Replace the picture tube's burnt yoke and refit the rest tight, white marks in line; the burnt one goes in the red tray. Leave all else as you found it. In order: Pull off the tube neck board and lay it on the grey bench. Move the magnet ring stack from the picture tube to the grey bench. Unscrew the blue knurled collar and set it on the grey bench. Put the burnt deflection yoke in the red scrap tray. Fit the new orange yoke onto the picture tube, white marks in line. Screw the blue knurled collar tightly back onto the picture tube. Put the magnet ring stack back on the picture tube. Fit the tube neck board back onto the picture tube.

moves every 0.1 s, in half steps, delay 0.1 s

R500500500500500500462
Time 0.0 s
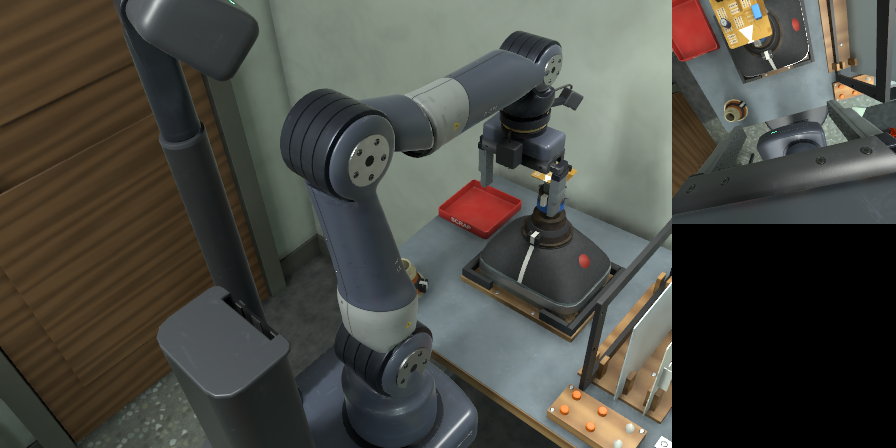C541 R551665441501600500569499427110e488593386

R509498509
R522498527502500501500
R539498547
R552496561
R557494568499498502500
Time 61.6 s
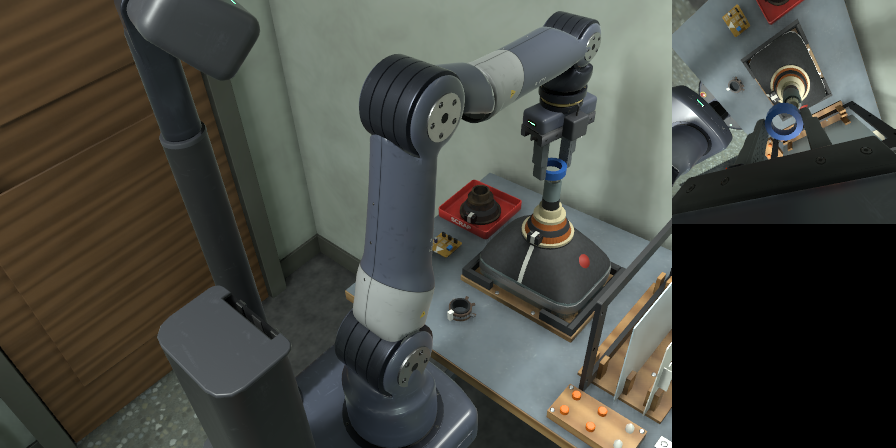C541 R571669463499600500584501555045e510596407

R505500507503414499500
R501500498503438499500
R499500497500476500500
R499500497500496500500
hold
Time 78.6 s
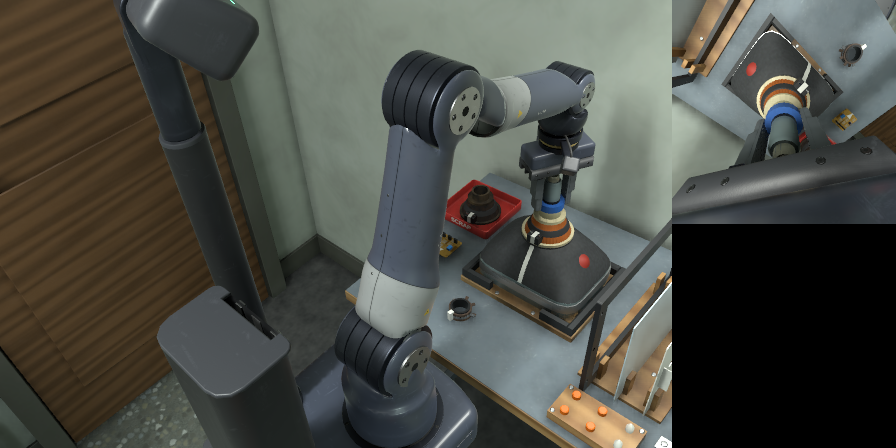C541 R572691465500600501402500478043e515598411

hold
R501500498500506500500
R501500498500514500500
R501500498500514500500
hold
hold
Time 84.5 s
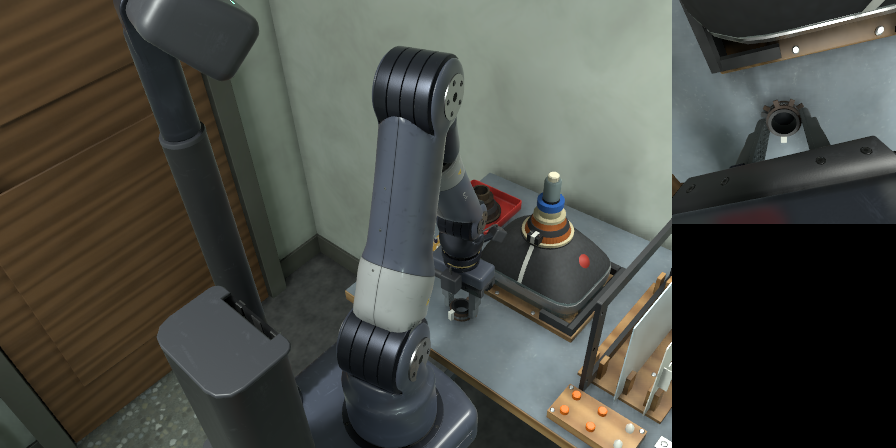C541 R529737448500600500575500434042e512600421

hold
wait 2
R500472500
R502442501
R506416501502498501500
R513402502502496501500
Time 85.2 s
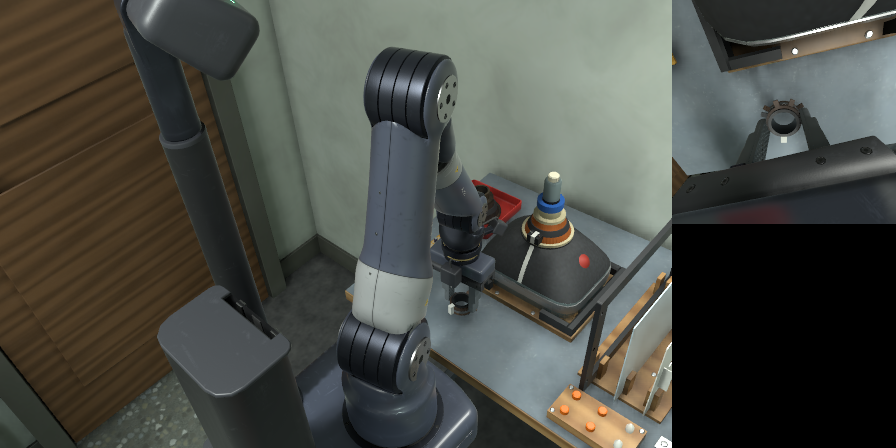C541 R530729448500600500575500434042e506596411

R520396506500496500500
R529400510498494499500
R537400515500492500500
R542402515500494500500
R544404516500494500500
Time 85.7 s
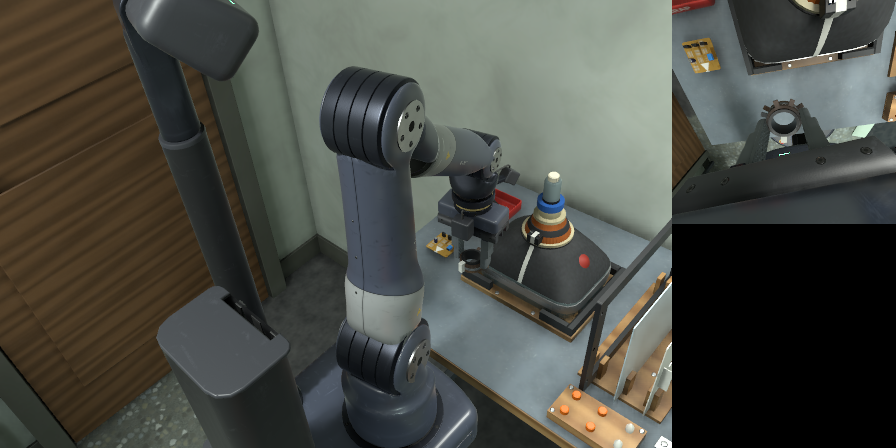C541 R537701451500600501579500438042e496593395

R544404516500494500500
R544406516500494500500
R545406517500492500500
R553410520500492500500
R564424524500494500500
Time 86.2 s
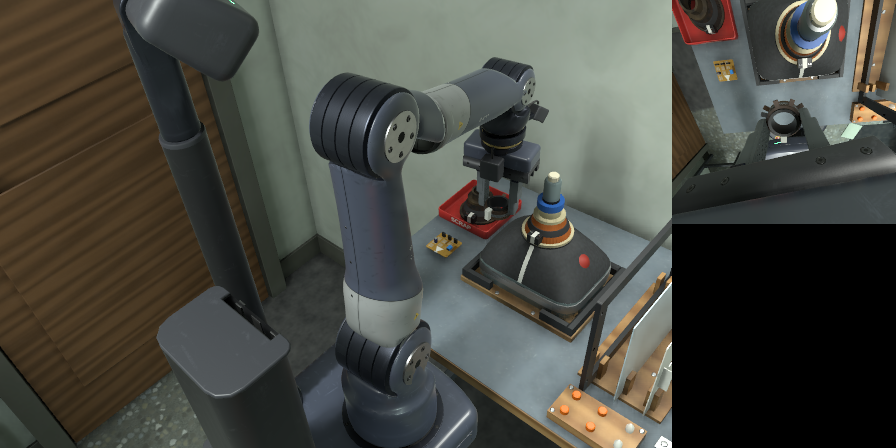C541 R549675455500600501582501443042e496593394

R581454530498494499500
R590480535498494499500
R580498532500494500500
R561504522
R533504510
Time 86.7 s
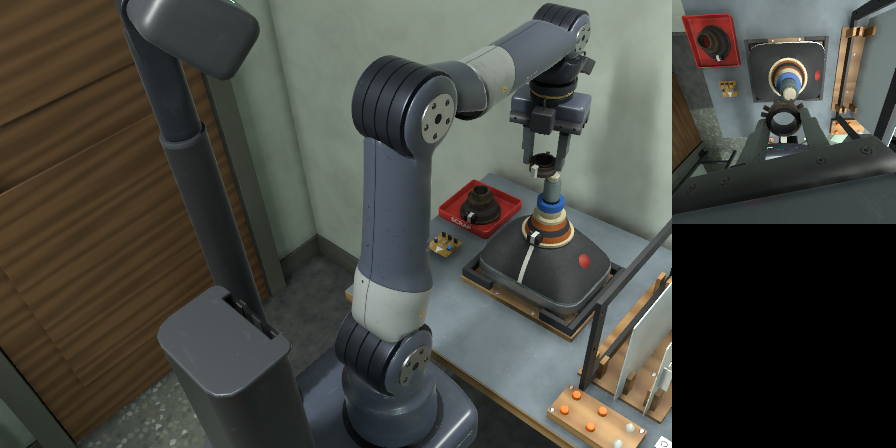C541 R569666463500600500585500448042e510596407

R510502503
hold
hold
hold
R498516499500498500500
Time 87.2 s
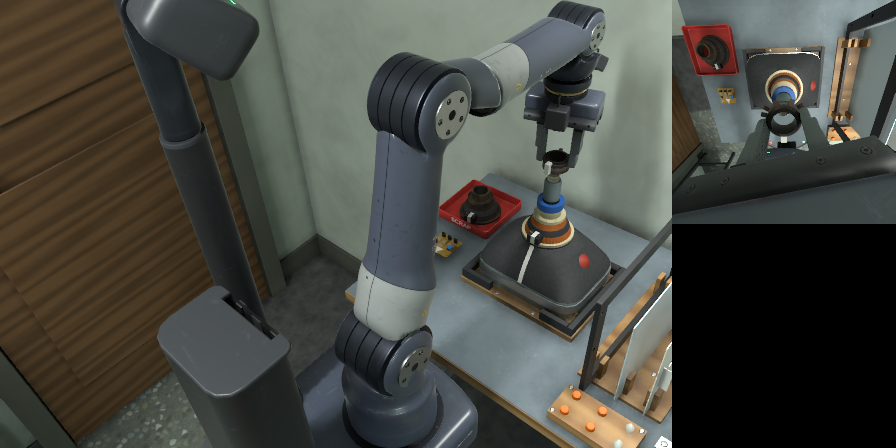C541 R572667464500600500585500448042e511596407

R499534497500496500500
R499542497
R499542497500498500500
R500548500500496500500
R500552500
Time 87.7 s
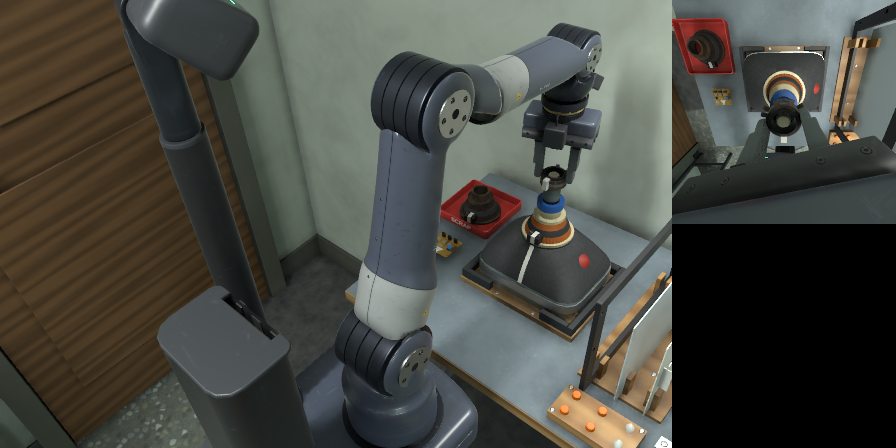C541 R572678464500600500587500451042e512597409

R500542500
R499524497
R499508497
hold
hold
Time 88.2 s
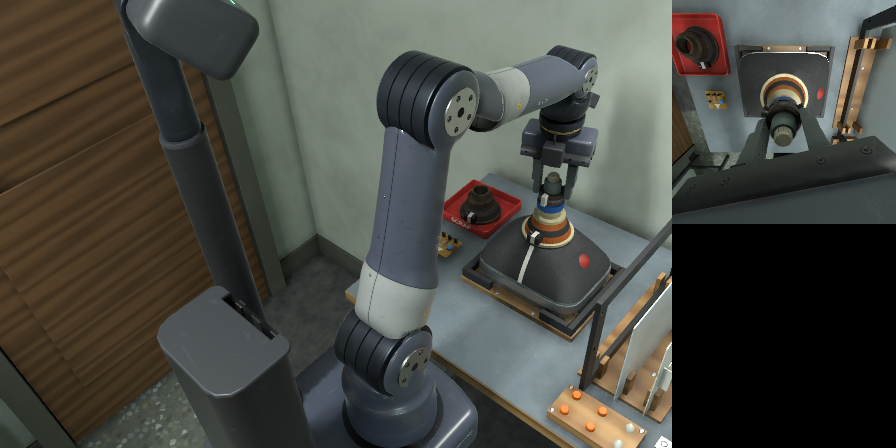C541 R572684464500600500587500451042e514597410

R501502498500500500516
hold
hold
hold
R498488499
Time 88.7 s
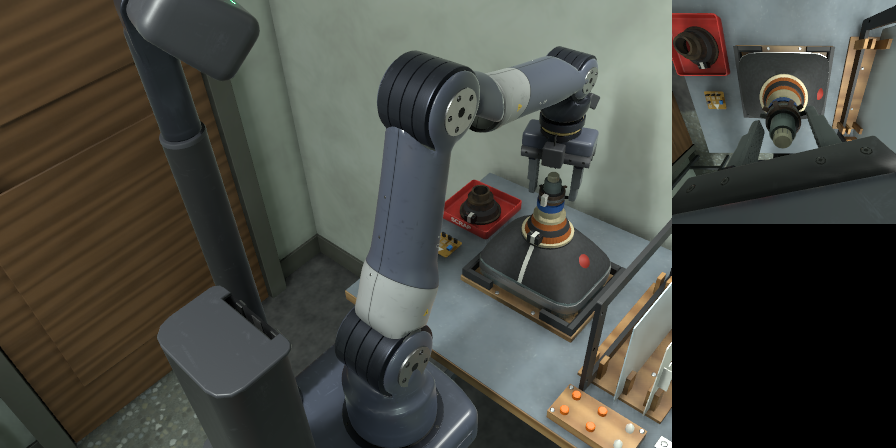C541 R572684464500600500587500451058e514597410

R498472499500502500500
R499452497500504500500
R501436498500508500500
R487436507500510500500
R461450523500508500500
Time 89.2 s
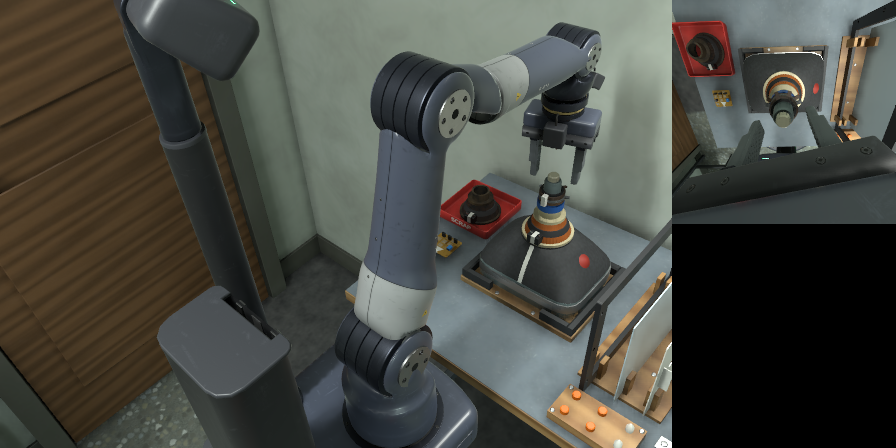C541 R571672465500600500584500446058e511596408

R438474538500508500512
R422502550500508500500
R419532553500508500500
R423558548501508503500
R434578540501510503500
